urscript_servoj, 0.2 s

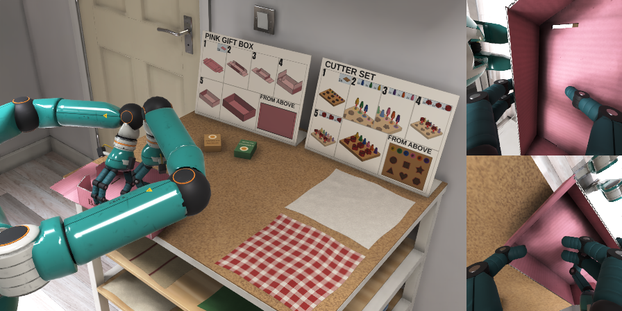R joints 119 56 -72 92 99 -92 -82, 549 -98 87, 1 5 -100, -82 57 2, 48, tips 0 -34 130, 12 32 131, -12 32 131. L joints 113 38 -70 76 -66 102 72, 474 22 36, -46 -5 -89, 88 10 -46, 66, tips 0 41 142, 12 -42 144, -12 -42 144. Torso joints 341. Base. Camera -197 -973 897, 65 55 -53, 64 -76 0
servoj([2.0852, 0.9691, -1.2494, 1.5990, 1.7266, -1.6141, -1.4290]) # right
rq_move(157) # right
set_thumb([0.000, -0.034, 0.130]) # right
set_index([0.012, 0.032, 0.131]) # right
set_middle([-0.012, 0.032, 0.131]) # right
servoj([1.9794, 0.6718, -1.2301, 1.3221, -1.1551, 1.7792, 1.2534]) # left
rq_move(121) # left
set_thumb([0.000, 0.041, 0.142]) # left
set_index([0.012, -0.042, 0.144]) # left
set_middle([-0.012, -0.042, 0.144]) # left
set_torso([0.341])
set_base([0.000, 0.000, 0.0000])

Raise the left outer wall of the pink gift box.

servoj([2.0812, 0.9353, -1.2523, 1.5858, 1.7210, -1.5907, -1.5691]) # right
rq_move(146) # right
set_thumb([0.000, -0.036, 0.133]) # right
set_index([0.012, 0.035, 0.135]) # right
set_middle([-0.012, 0.035, 0.134]) # right
servoj([1.9640, 0.6611, -1.2372, 1.2982, -1.1507, 1.7836, 1.2405]) # left
rq_move(113) # left
set_thumb([0.000, 0.049, 0.143]) # left
set_index([0.012, -0.038, 0.143]) # left
set_middle([-0.012, -0.038, 0.144]) # left
set_torso([0.343])
set_base([0.000, 0.000, -0.0001])
